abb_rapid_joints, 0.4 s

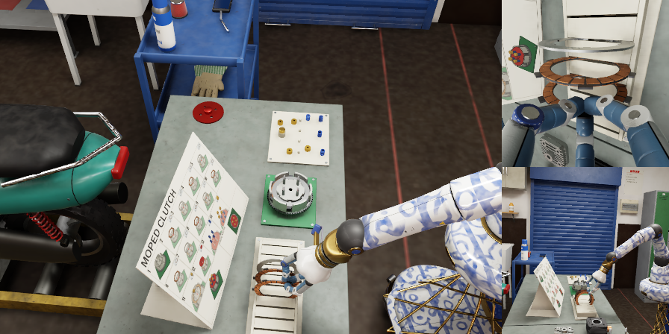R joints -37 44 -36 93 -152 -23 36, 674 73 117, 48 -12 -87, -61 67 -43, 1, tips 0 -9 146, 6 2 146, -9 5 146. Torso joints 507. Base. Camera 835 617 1212, -9 -64 -76, -99 15 -1
MoveAbsJ [-36.7,44.4,-36.1,93.5,-152.1,-23.0,35.5], vmax, fine, tool0;
g_MoveTo 1.1;
Set_thumb [0.0,-8.5,145.5];
Set_index [6.2,2.1,145.7];
Set_middle [-9.4,4.9,146.3];
Set_torso [506.9];
Set_base [0.0,0.0,0.0];

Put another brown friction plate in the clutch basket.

MoveAbsJ [-45.2,42.1,-49.0,92.8,-144.7,-31.9,29.9], vmax, fine, tool0;
g_MoveTo 0.2;
Set_thumb [0.0,-0.4,141.1];
Set_index [-6.0,-3.8,137.5];
Set_middle [3.9,-2.2,138.3];
Set_base [-0.1,0.1,0.0];
